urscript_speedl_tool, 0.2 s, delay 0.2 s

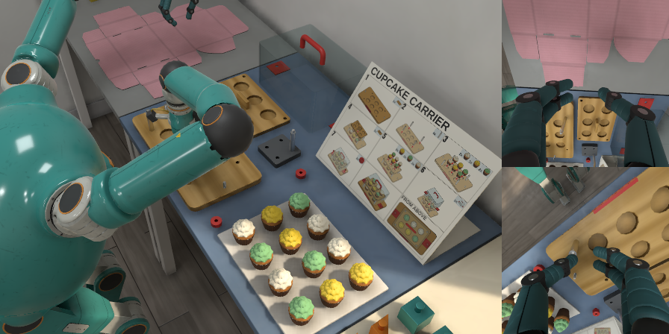R -172 928 931, -1 100 1, 3 -1 100, 22, tips 0 -20 145, 12 19 146, -12 19 147. L -224 844 1432, -1 100 -1, 86 1 52, 37, tips 0 28 146, 12 -26 147, -12 -26 147. Base. Camera 1044, -1 73 69, 100 1 0

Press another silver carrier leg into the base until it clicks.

speedl(in_tool([0.003, 0.002, 0.043, 0.00, 0.00, 0.00]), a=5) # right
rq_move(208) # right
set_thumb([0.000, -0.010, 0.006]) # right
set_index([0.000, 0.000, 0.000]) # right
set_middle([0.000, 0.000, 0.000]) # right
speedl(in_tool([0.000, 0.000, 0.000, 0.00, 0.00, 0.00]), a=5) # left
rq_move(181) # left
set_thumb([0.000, 0.000, 0.000]) # left
set_index([0.000, 0.000, 0.000]) # left
set_middle([0.000, 0.000, 0.000]) # left
set_base([0.000, 0.000, 0.00])
